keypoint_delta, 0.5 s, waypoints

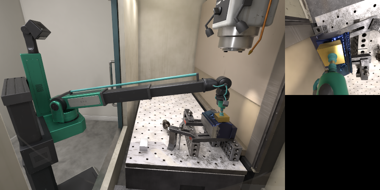R 466 398 743, 12 99 -7, -99 12 8, 0. Camera 1556, 0 35 94, 100 -1 0

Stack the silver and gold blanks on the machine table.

R499448501501500499501500499
